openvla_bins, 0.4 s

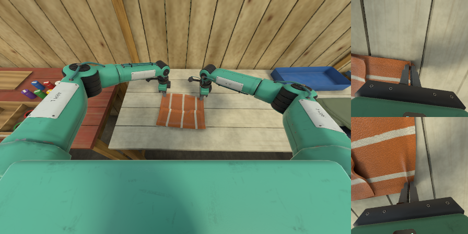R 179 -131 815, 0 53 85, 10 -85 52, 4. L -76 -160 833, 0 52 85, 11 -85 52, 6. Base. Head 0 58. Camera 1439, 0 -53 -85

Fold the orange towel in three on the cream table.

127 125 114 128 130 129 7 127 125 114 128 127 128 0 128 128 128 128 128
